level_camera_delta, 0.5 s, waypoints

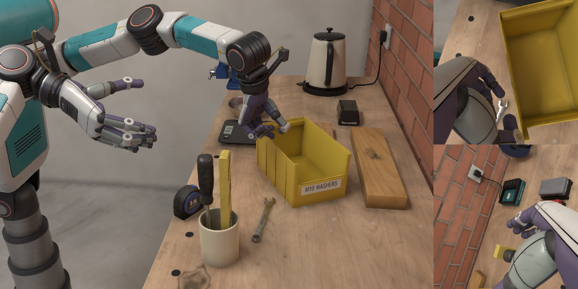R -136 279 692, 91 15 38, 28 46 -84, 93, tips 15 -10 122, 21 103 119, 4 105 123, -13 105 119, -28 101 98. L 129 451 905, 56 76 -33, 44 -61 -66, 11, tips 17 -26 104, 18 -69 105, 6 -36 86, -9 -32 78, -18 -32 70. Camera 616, -2 46 89, 100 3 0

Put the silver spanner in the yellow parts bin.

R500500500 L476517465526564498501t500500500i500500500m500500500r500500500l500500501
